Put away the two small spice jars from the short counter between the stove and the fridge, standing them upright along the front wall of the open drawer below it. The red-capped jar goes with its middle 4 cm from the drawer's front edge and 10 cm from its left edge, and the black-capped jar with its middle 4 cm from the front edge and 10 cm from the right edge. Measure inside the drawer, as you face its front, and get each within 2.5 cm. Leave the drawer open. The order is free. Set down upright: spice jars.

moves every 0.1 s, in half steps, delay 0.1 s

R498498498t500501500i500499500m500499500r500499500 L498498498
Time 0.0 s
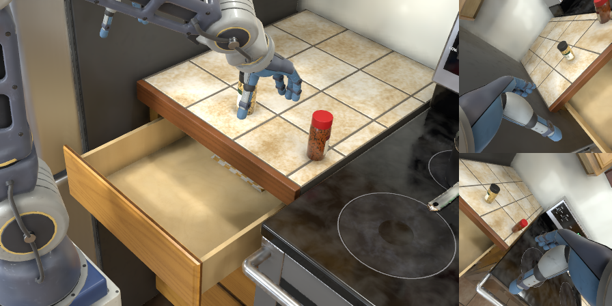C539 R519642458500600500572500569081t513490603i518589604m503590605r489590602e432566408 L452654539500600500428500431081t513510603i518411604m503411605r489410602e390567465

R504502506t500510501i500490501m500489500r500489500
R513510519500498500500t500512503i500494502m500496501r500494500
R527522538500494500500t500507501i500494501m500496500r500496500
R538530557500492500500t500504501m500499500r500497500
R547538567500490500500t501520500i500488501m500493500
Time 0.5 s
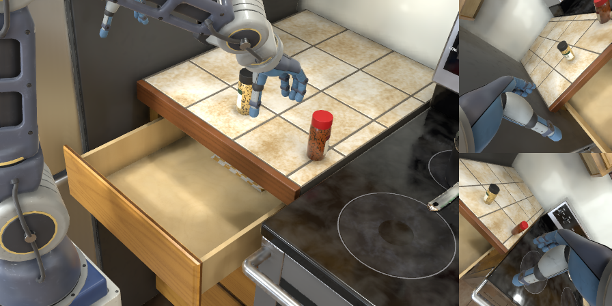C539 R525646467499600499570501572068t513500605i518580606m503583606r490582602e442567414 L452654539500600500428500431081t513510603i518411604m503411605r489410602e390567465

R551540573502488498500t500500499i500499499m500496500
R551542573502488498500t500509500i500496500m500497500
R551540573500486500500t501522496i500487499m500491499
R551542573500486500500t500493499i500503499m500500499
R551542575502486498500m500502500
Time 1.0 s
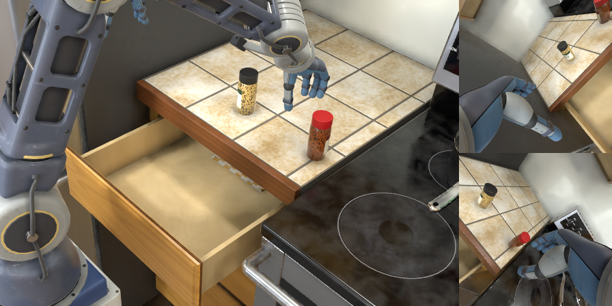C539 R539658487499600499560501580039t513519605i518568606m503574605r490579602e464574427 L452654539500600500428500431081t513510603i518411604m503411605r489410602e390567465

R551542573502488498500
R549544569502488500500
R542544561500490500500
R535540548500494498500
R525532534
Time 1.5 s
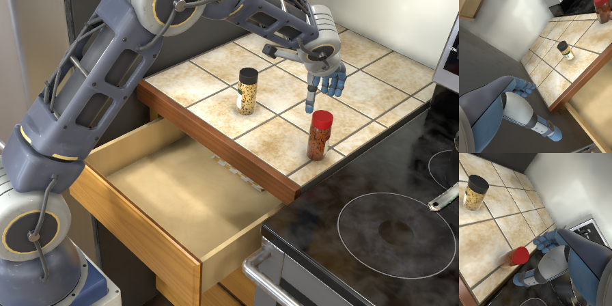C539 R552670504500600499552501585065t513500605i518578605m503578606r490579602e481587439 L452654539500600500428500431081t513510603i518411604m503411605r489410602e390567465

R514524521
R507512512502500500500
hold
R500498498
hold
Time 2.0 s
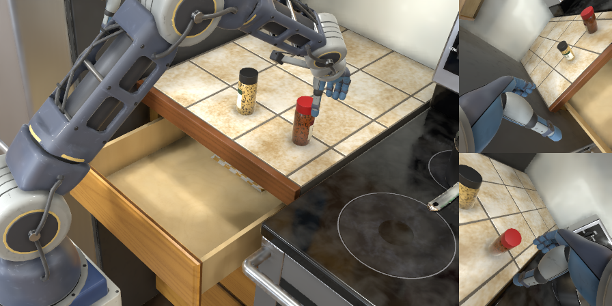C539 R554674508500600500552500586065t513500605i518578605m503578606r490579602e484591441 L452654539500600500428500431081t513510603i518411604m503411605r489410602e390567465

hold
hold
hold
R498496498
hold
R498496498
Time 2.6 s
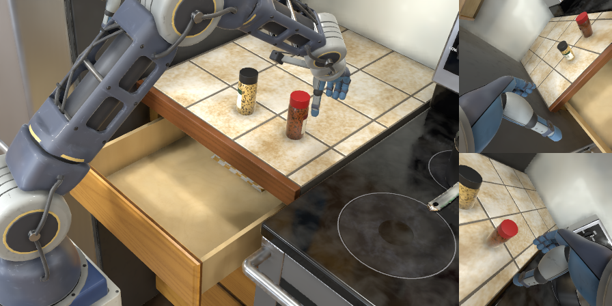C539 R554674508500600500552500585065t513500605i518578605m503578606r490579602e484591441 L452654539500600500428500431081t513510603i518411604m503411605r489410602e390567465

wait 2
R491498511
R482498527
R473498546
R468500556
R466500555
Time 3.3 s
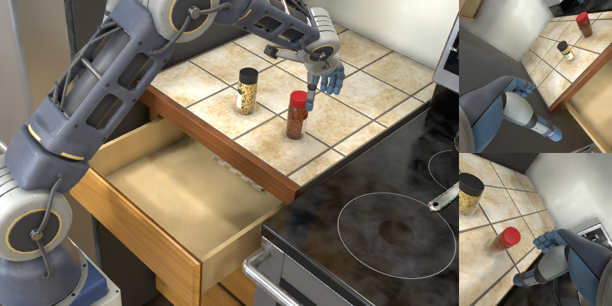C539 R551674513500600500552500586065t513500605i518578605m503578606r490579602e482591445 L452654539500600500428500431081t513510603i518411604m503411605r489410602e390567465

R471498546
R478498536
R486500523
R491498511
hold
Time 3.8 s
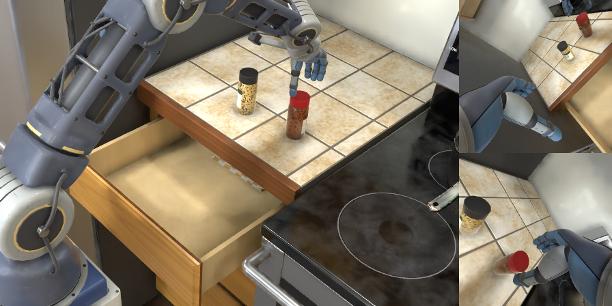C539 R544674525500600500552500585065t513500605i518578605m503578606r490579602e478593452 L452654539500600500428500431081t513510603i518411604m503411605r489410602e390567465

hold
hold
R500514498t500505500i500494500m500495500r500495500
R500532498
R500546498i500494500m500495500
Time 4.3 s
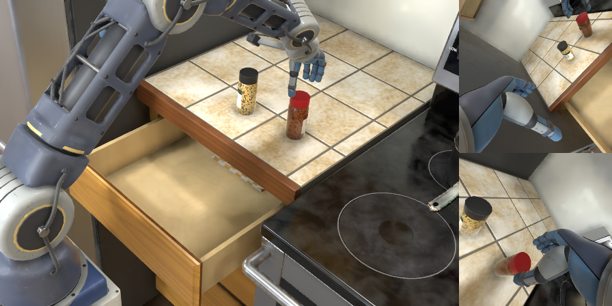C539 R544677525500600500552500586058t513504605i518574605m503575606r490576602e479594453 L451654539500600500428500431081t513510603i518411604m503411605r489410602e390567465

R500550496500498500500t500504500i500494500m500495500r500495500
R500540496t500504500i500494500m500495500r500495500
R500526498t500504500i500495500m500495500r500495500
R498512500t500504500i500495500m500495500r500495500
Rt500504500i500495500m500495500r500495500
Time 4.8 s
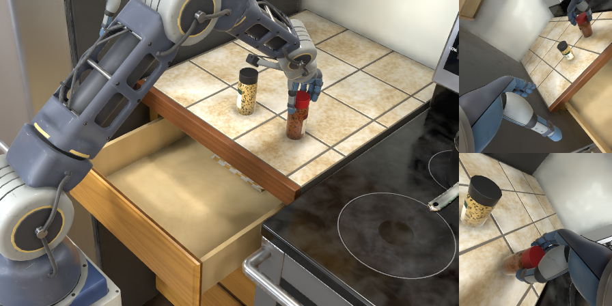C539 R544687525500600500551500586045t513509605i518566605m503568606r490569602e484598453 L452654539500600500428500431081t513510603i518411604m503411605r489410602e390567465

R498498498t500504500i500495500m500494500r500495500
Rt500504500i500495500m500494500r500495500
Rt500499500i500501500m500494500r500495500
Rt500505499i500498499m500499499r500493500
Rt500514498i500494499m500498498
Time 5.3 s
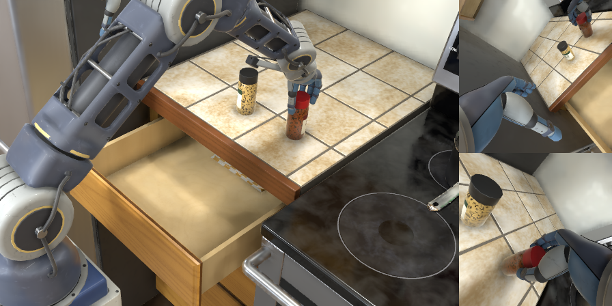C539 R544687525500600500551500586040t513510605i518562605m503562606r490561602e484598453 L452654539500600500428500431081t513510603i518411604m503411605r489410602e390567465

Rt501521496i500490498m500496498
Rt501519497
Rt501519497i499489498m500492498r500498500
Ri499488498
Rt501519496m501491498
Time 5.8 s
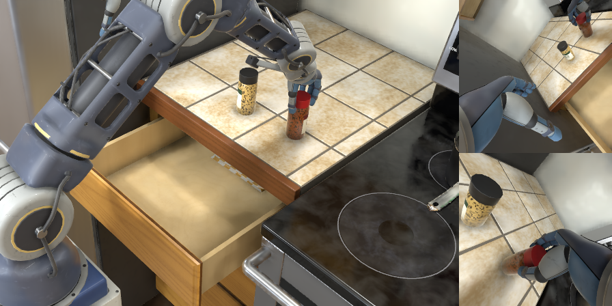C539 R544687525500600500551500586037t513513604i518562605m503563605r490557602e484598453 L452654539500600500428500431081t513510603i518411604m503411605r489410602e390567465

R498496500t501520496r500497499
R498486498t501521495
R500472498i499488497
R500460498t501522495
R498458500
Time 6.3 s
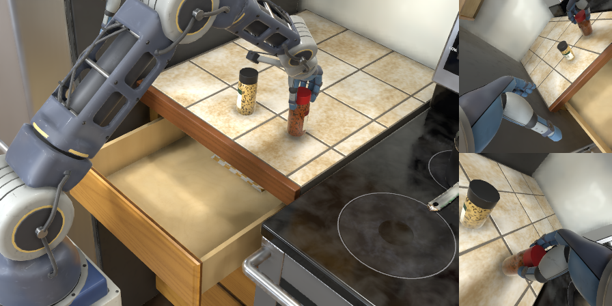C539 R544682525500600500551500586037t513513604i517561605m504563605r489556602e482596453 L452654539500600500428500431081t513510603i518411604m503411605r489410602e390567465

R498464498
R498474498
R498486500
hold
hold
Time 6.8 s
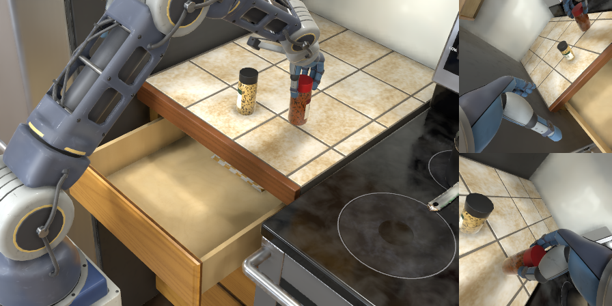C539 R544677525500600500551500586037t513513604i517561605m504563605r489556602e480594452 L452654539500600500428500431081t513510603i518411604m503411605r489410602e390567465

hold
R480498495
R455500493
R429498493
R409500492
R395502491
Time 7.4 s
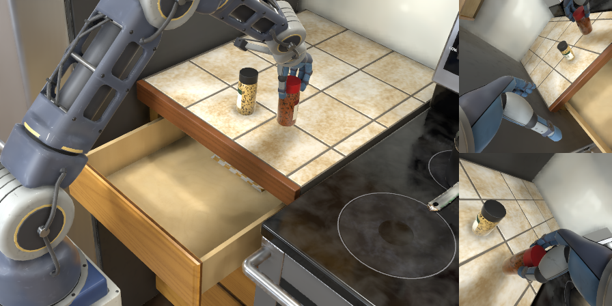C539 R533677524500600500551500586037t513513604i517561605m504563605r489556602e472587450 L452654539500600500428500431081t513510603i518411604m503411605r489410602e390567465

R393502490
R393502490498500500500
R393502490
R391502490
R391502490
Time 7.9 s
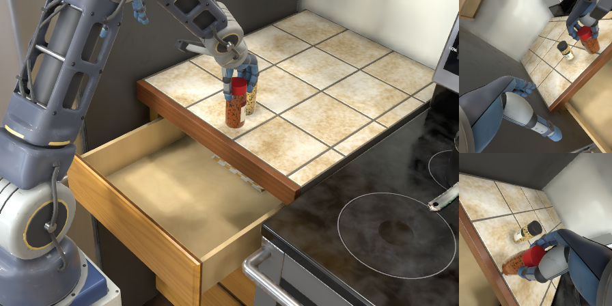C539 R504679522500600500551500586037t513513604i517561605m504563605r489556602e455579448 L452654539500600500428500431081t513510603i518411604m503411605r489410602e390567465

R393502490500494500500
R393504490500484500500
R395508489500474500500
R399516491500468500500
R409526490500466500500
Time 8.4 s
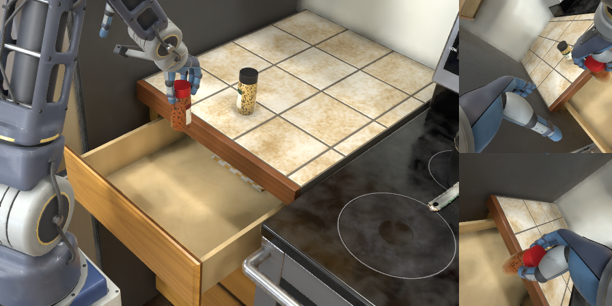C539 R476681519501600500539500592037t513513604i517561605m504563605r489556602e448574443 L451654539500600500428500431081t513510603i518411604m503411605r489410602e390567465

R419536492500464500500
R429546491500464500500
R439554492500464502500
R449566494500464502500e577544533
R459574493500464500500e581556542
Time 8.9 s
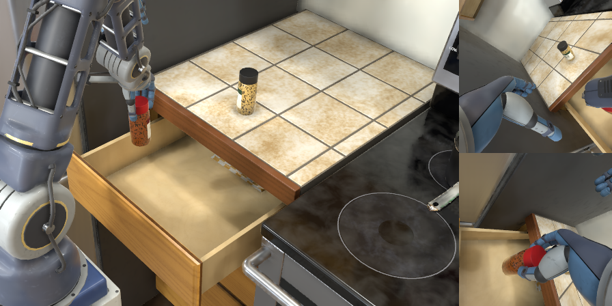C539 R456693517501600500506500600037t513513604i517561605m504563605r489556602e462581447 L451654539500600500428500431081t513510603i518411604m503411605r489410602e390567465

R469584492500464500500e580568550
R477594494500466502500
R485600493500472502500
R491600493500480500500
R496588494500490500500
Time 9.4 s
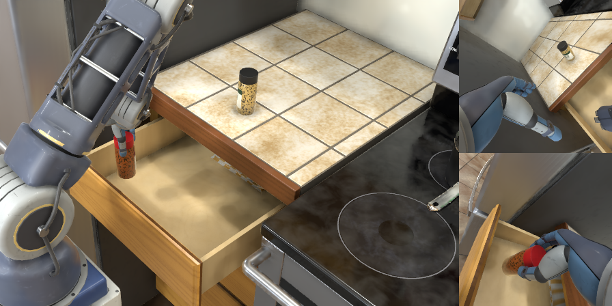C539 R450719516500600500476500597037t513513604i517561605m504563605r489556602e481602462 L452654539500600500428500431081t513510603i518411604m503411605r489410602e390566465

R496572496500496500500
R496552496
R498532498
R500518498
R498508498
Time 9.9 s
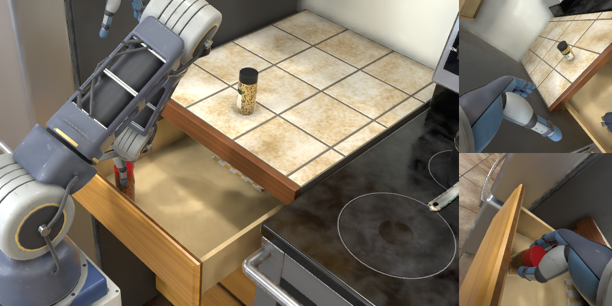C539 R449734515500600500473500596037t513513604i517561605m504563605r489556602e485615468 L451654539500600500428500431081t513510603i518411604m503411605r489410602e390566465

R498502498
hold
hold
R500498498
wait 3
Rt500519497i500489498m500493499
Rt500508499i500495499m500497499r500499500
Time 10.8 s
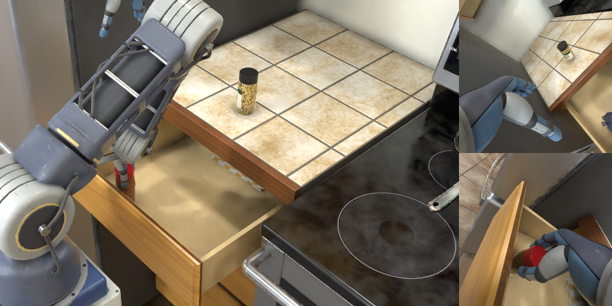C539 R449735515500600500473500596038t513512604i518561605m503563605r489556602e485615468 L451654539500600500428500431081t513510603i518411604m503411605r489410602e390566465

Rt500499500i500501500m500501500r500501500
Rt500498500i500503500m500503500r500503500
Rt500496500i500505500m500505500r500505500
Rt500494500i500509500m500508500r500512500
Rt500496500i500507500m500506500r500512500
R498498500t500499500m500503500r500510500
Rt500501500
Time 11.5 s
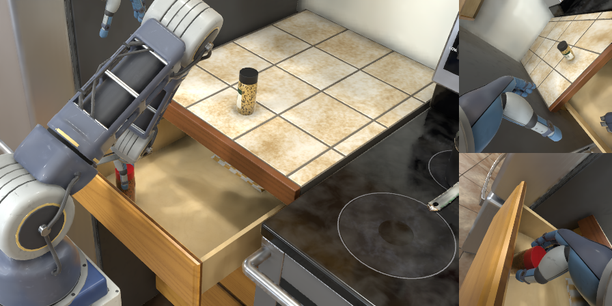C539 R449735515500600500473500596052t513506604i518570605m503571606r489568602e485615469 L451654539500600500428500431081t513510603i518411604m503411605r489410602e390566465

Rr500502500
Rt500501500
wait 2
R498478498t500493500i500508500m500508500r500508500
R500454498
R500424498
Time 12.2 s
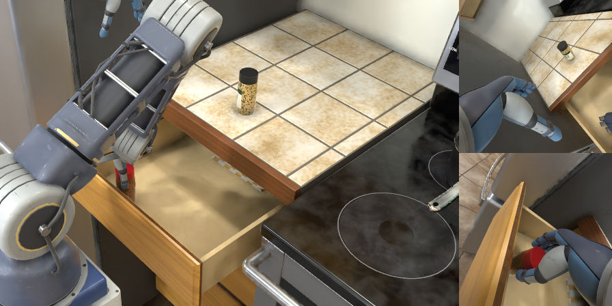C539 R449732515500600500473500596058t513504605i518575605m503575606r489576602e483610466 L452654539500600500428500431081t513510603i518411604m503411605r489410602e390566465

R504402500
R516392505500504500500
R531394512500510500500
R546400521500518500500
R556406526500524500500
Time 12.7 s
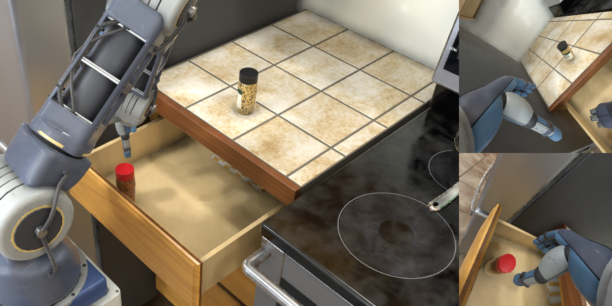C539 R454706517500600500478500598066t513500604i518579605m503579606r489579602e475589450 L451654539500600500428500431081t513510603i518411604m503411605r489410602e390566465

R562410528500528500500
R566412527500532500500
R568418529500536500500
R572424531500538500500
R579430534502538498500
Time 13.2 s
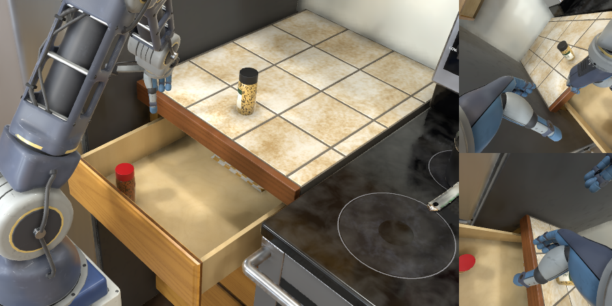C539 R472683526500600500508500600066t513500604i518579605m503579606r489579602e462578443 L451654539500600500428500431081t513510603i518411604m503411605r489410602e390566465

R587440536502536498500
R593456539500536500500
R597472543500534500500
R599486543500530498500
R597498541500526498500
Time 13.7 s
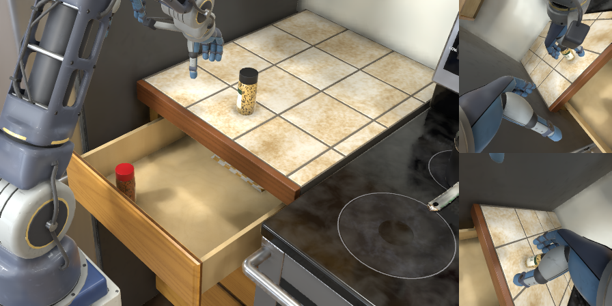C539 R497671537500600500540500592066t513500604i518579605m503579606r489579602e458582452 L452654539500600500428500431081t513510603i518411604m503411605r489410602e390566465

R585506538500520498500
R572512531502512498500
R552514520502506500500
R531512512
R514506505
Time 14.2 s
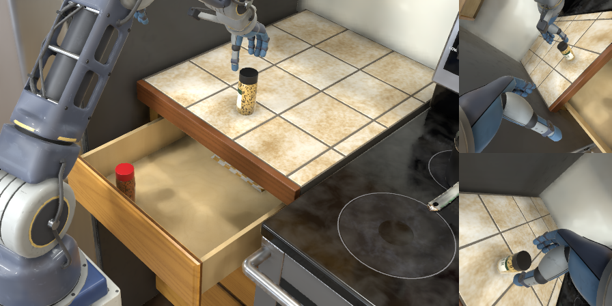C539 R516674545500600500552500585066t513500604i518579605m503579606r489579602e465591462 L451654539500600500428500431081t513510603i518411604m503411605r489410602e390566465

hold
hold
hold
R498514498t500505500i500495500m500495500r500495500
R498530498
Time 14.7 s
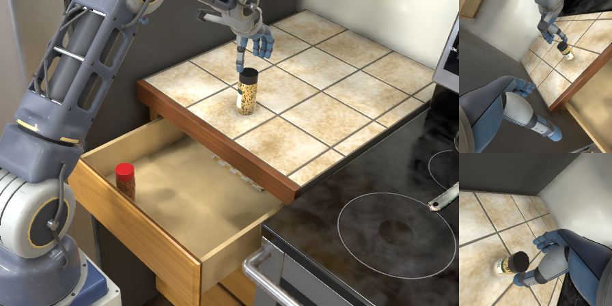C539 R518674546500600500552500585066t513500604i518579605m503579606r489579602e465592462 L451654539500600500428500431081t513510603i518411604m503411605r489410602e390566465

R498544498t500505500i500495500m500495500r500495500
R498546498t500505500i500495500m500495500r500495500
R498540498t500505500i500495500m500495500r500495500
R498526500t500504500i500495500m500495500r500495500
R498512500t500504500i500495500m500495500r500495500
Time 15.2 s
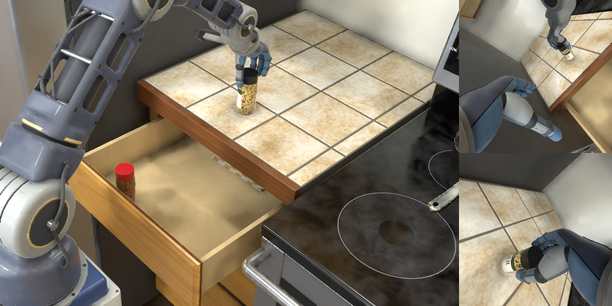C539 R518686546500600500552500585049t513508604i518570605m503570606r489571602e468596465 L452654539500600500428500431081t513510603i518411604m503411605r489410602e390566465

Rt500504500i500495500m500495500r500495500
Rt500504500i500495500m500495500r500495500
Rt500504500i500495500m500494500r500495500
Rt500499500i500495500m500494500r500495500
Rt500503500i500499500m500499499r500495500
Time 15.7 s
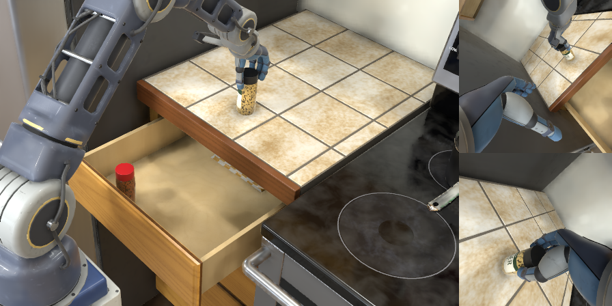C539 R517687546500600500552500586040t513511605i518563605m503563606r489562602e468596465 L451654539500600500428500431081t513510603i518411604m503411605r489410602e390566465

Rt501513498i500496499m500498498
Rt501522496i500492498m500496498
Rt501523495i499489497m500494498
Ri499487497m500491498r500498500
hold
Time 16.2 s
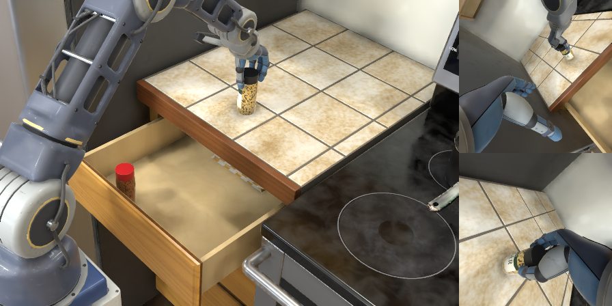C539 R517687546500600500552500586037t513514604i518563605m503564605r489559602e468596465 L451654539500600500428500431081t513510603i518411604m503411605r489410602e390566465

Rt501514498i500491499m501493499
R500494498
R500484498
R498472498t500515497
R498462498
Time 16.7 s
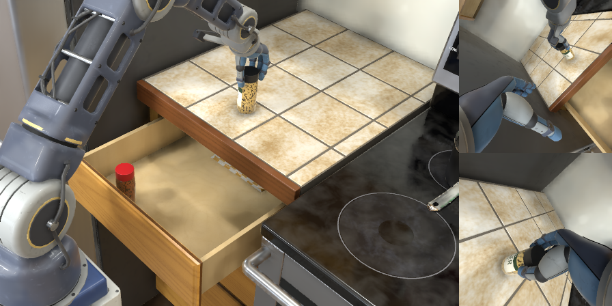C539 R517684546500600500552500585037t513513604i518562605m503564605r489558602e468595465 L451654539500600500428500431081t513510603i518411604m503411605r489410602e390566465

R500458498t500517497i499491498
R500464498t500519496i499489498m500492498
R498474498t501521496i499488498
Rt501522495i499488497
hold
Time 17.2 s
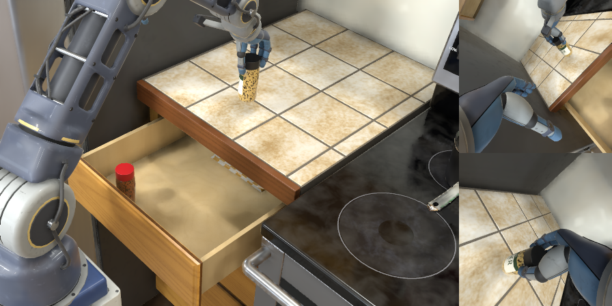C539 R517677546500600500552500586037t513514604i518562606m503564606r489558602e466593463 L451654539500600500428500431081t513510603i518411604m503411605r489410602e390566465

Rr501496499
hold
R498496496
R491498483
R481500463
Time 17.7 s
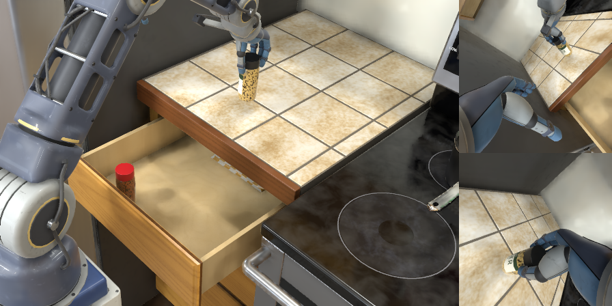C539 R517677545500600500552500585037t513514604i517562605m503564605r490557602e465591462 L452654539500600500428500431081t513510603i518411604m503411605r489410602e390566465

R469500438
R460500417
R453502407
R451504403
R453504403
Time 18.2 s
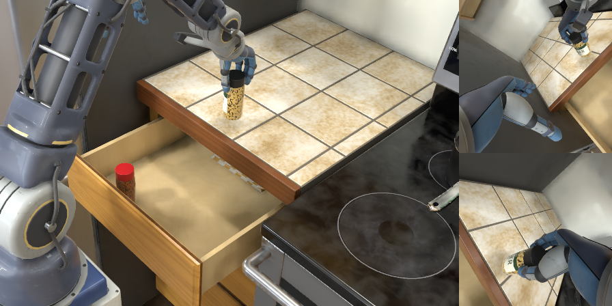C539 R506678523500600500552499585037t513514604i517562605m503564605r490557602e461580447 L451654539500600500428500431081t513510603i518411604m503411605r489410602e390566465

R453504403
R453508403500496500500
R453512407500490500500
R462518422498484500500
R469522438498478500500
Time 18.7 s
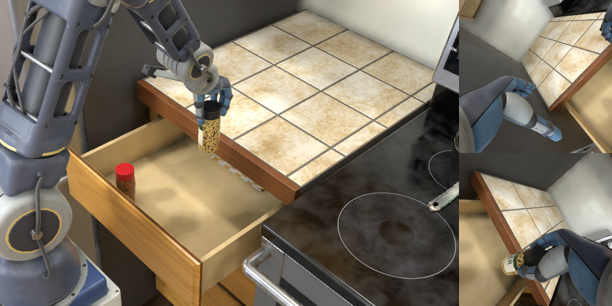C539 R495681499501600500546499589037t513514604i517562605m503564605r490557602e460573428 L451654539500600500428500431081t513510603i518411604m503411605r489410602e390566465

R472528446500474500500e543506451
R474536448500470500500
R474544452500466502500
R477550458500466502500
R479556463500464500500
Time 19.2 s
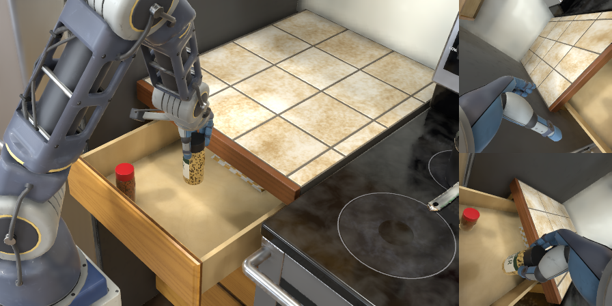C539 R488692486501600500519500598037t513514604i517562605m503564605r490556602e475578416 L452654539500600500428500431081t513510603i518411604m503411605r489410602e390566465

R482560471500464500500t500522495m501492498r500498500
R486564477500464502500
R491572481500464500500
R493578484500466500500
R491586491500468500500r500499499
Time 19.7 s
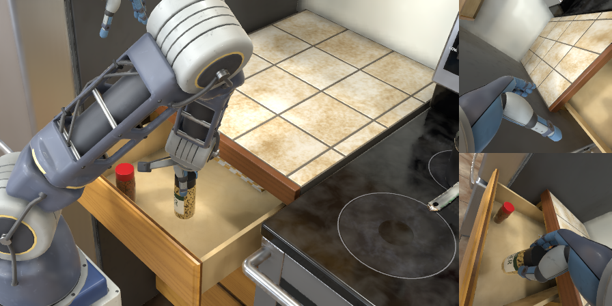C539 R485712480500600501485499599037t513514604i517562605m503564605r490557602e497595414 L452654539500600500428500431081t513510603i518411604m503411605r489410602e390566465

R493592492500474500500
R496584496500486500500
R496568496
R496548496
R498532498
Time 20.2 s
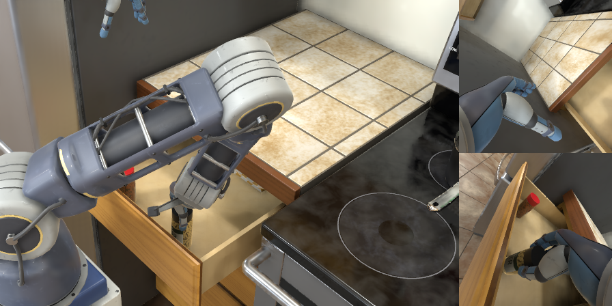C539 R484732479500600501473499596037t513514604i517562605m503564605r489557602e509613423 L452654539500600500428500431081t513510603i518411604m503411605r489410602e390566465

R498516498
R498506498
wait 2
R500500500t500516497i500491498m501494498
Rt500505500i500497500m500498500r500499500
Rt500499500i500501500m500501500r500501500
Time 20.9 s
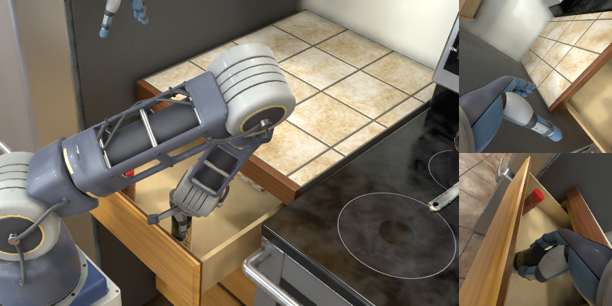C539 R484735479500600501473499596039t513512605i518563605m503564606r489557602e510615425 L452654539500600500428500431081t513510603i518411604m503411605r489410602e390566465

Rt500497500i500504500m500504500r500504500
Rt500495500i500506500m500506500r500507500
Rt500493500i500509500m500508500r500513500
R498498498t500495500i500506500m500505500r500512500
Rt500498500
R498494498
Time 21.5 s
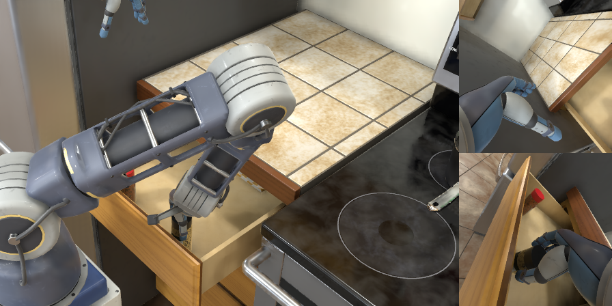C539 R484735479500600501473499596054t513506605i518572605m503572606r489571602e510615425 L452654539500600500428500431081t513510603i518411604m503411605r489410602e390566465

R498476500t500501500
R500454500
R500428498
R500408500
R504398506
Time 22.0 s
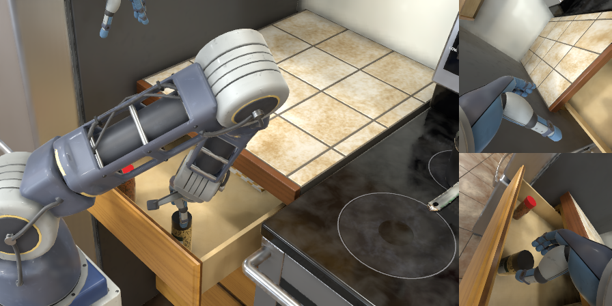C539 R484723479500600501473499596053t513506605i518572605m503572606r489572602e506607419 L452654539500600500428500431081t513510603i518411604m503411605r489410602e390566465

R509400509
R513414511
R513430511
R509450509
R504466506
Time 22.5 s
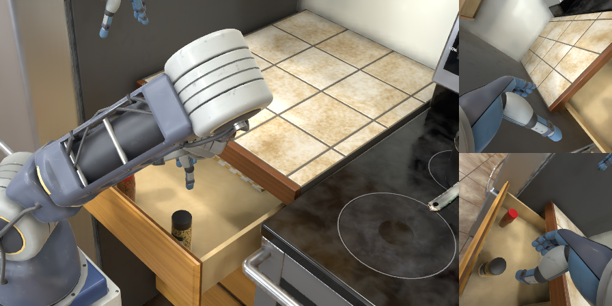C539 R487699482500600501473500596053t513506605i518572605m503572606r489572602e499597399 L452654539500600500428500431081t513510603i518411604m503411605r489410602e390566465

hold
R498494500
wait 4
R498500498
hold
R498500500
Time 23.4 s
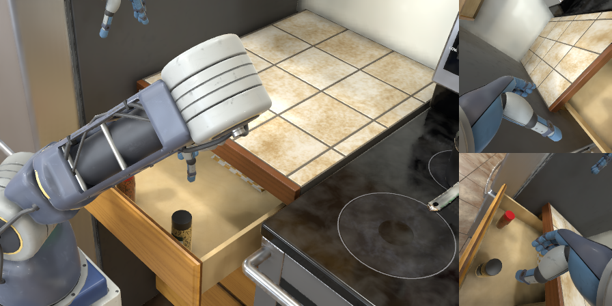C539 R487698482500600501473499596053t513506605i518572605m503572606r489572602e498597397 L452654539500600500428500431081t513510603i518411604m503411605r489410602e390566465

hold
hold
R500498498
hold
hold
hold
